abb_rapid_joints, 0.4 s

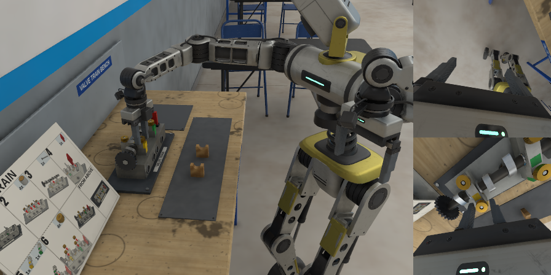R joints 95 43 -100 68 -84 86 -101, 550 -309 129, 0 0 -100, -81 -58 0, 33. L joints 14 111 16 132 -54 97 -136, 257 311 292, 0 0 -100, 0 -100 0, 110. Torso joints 440. Base. Camera 833 748 745, -38 -77 -50, -89 46 -4
T_ROB_R: MoveAbsJ [95.1,43.1,-99.5,68.1,-84.1,85.7,-100.9], vmax, fine, tool0;
T_ROB_R: g_MoveTo 33.3;
T_ROB_L: MoveAbsJ [13.9,111.4,15.6,131.5,-54.3,96.9,-135.9], vmax, fine, tool0;
T_ROB_L: g_MoveTo 110.0;
Set_torso [439.7];
Set_base [0.0,0.0,0.0];

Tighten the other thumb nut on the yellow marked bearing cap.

T_ROB_R: MoveAbsJ [93.8,43.1,-97.4,68.1,-85.5,86.5,-146.5], vmax, fine, tool0;
T_ROB_R: g_MoveTo 14.3;
Set_base [0.1,0.0,0.0];
